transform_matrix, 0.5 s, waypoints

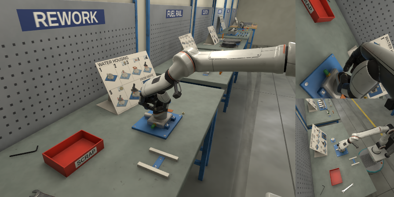R 683 -88 983, 6 -35 -94, 98 19 -1, 1, tips 25 49 155, 26 81 155, 9 61 106, -14 57 94, -30 55 85. Base. Camera 349 588 1396, 44 -79 -43, -88 -48 0
matrix: -0.178 0.982 0.060 0.683 0.920 0.188 -0.345 -0.088 -0.350 -0.006 -0.937 0.983; gripper: 0.001; thumb: 0.025 0.049 0.155; index: 0.026 0.081 0.155; middle: 0.009 0.061 0.106; ring: -0.014 0.057 0.094; little: -0.030 0.055 0.085
base: 0.000 0.000 0.000

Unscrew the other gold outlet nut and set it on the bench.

matrix: -0.181 0.982 0.057 0.689 0.922 0.190 -0.337 -0.115 -0.342 -0.009 -0.940 0.982; gripper: 0.002; thumb: 0.023 0.049 0.154; index: 0.025 0.085 0.157; ring: -0.014 0.057 0.093
